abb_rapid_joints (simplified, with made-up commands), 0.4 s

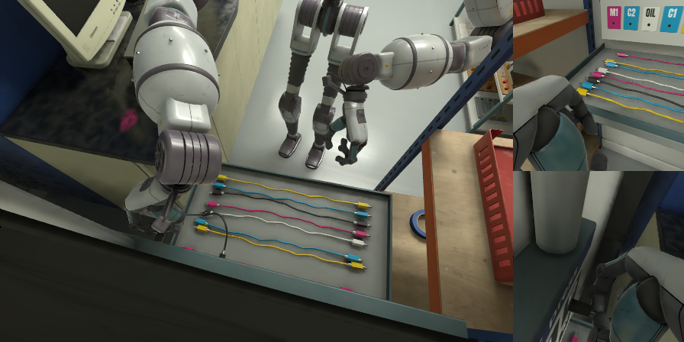R joints 87 3 -83 44 42 -91 126, 930 -16 995, 23 14 -96, 21 -97 -9, 0, tips 26 48 132, 35 63 133, 9 56 79. L joints 7 45 -35 129 -9 -83 115, 493 238 844, 38 -25 -89, -57 -82 -1, 17, tips 24 -32 133, 25 -84 135, 9 -55 93. Torso joints 554. Base. Camera 947 271 1539, -38 -28 -88, -48 88 -7
T_ROB_R: MoveAbsJ [86.9,2.7,-82.6,44.0,41.7,-90.8,126.0], v10, fine, tool0;
T_ROB_R: g_MoveTo 0.0;
T_ROB_R: Set_thumb [25.6,47.8,132.0];
T_ROB_R: Set_index [35.0,63.1,132.8];
T_ROB_R: Set_middle [8.8,55.9,78.6];
T_ROB_L: MoveAbsJ [7.3,45.1,-34.5,129.5,-9.5,-83.1,114.6], v10, fine, tool0;
T_ROB_L: g_MoveTo 17.1;
T_ROB_L: Set_thumb [24.4,-31.8,133.0];
T_ROB_L: Set_index [25.4,-84.0,135.2];
T_ROB_L: Set_middle [8.7,-54.5,93.2];
Set_torso [553.7];
Set_base [0.0,0.0,0.0];

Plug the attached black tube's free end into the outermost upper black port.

T_ROB_R: MoveAbsJ [87.1,0.6,-82.6,39.9,41.6,-89.0,124.1], v50, fine, tool0;
T_ROB_R: Set_thumb [26.9,63.9,124.1];
T_ROB_R: Set_index [29.8,54.4,128.2];
T_ROB_R: Set_middle [8.9,55.9,78.5];
T_ROB_L: MoveAbsJ [7.4,45.1,-34.5,129.0,-9.2,-82.8,114.5], v10, fine, tool0;
T_ROB_L: Set_thumb [24.5,-32.0,132.9];
T_ROB_L: Set_index [25.4,-83.9,135.3];
T_ROB_L: Set_middle [8.7,-54.6,93.4];
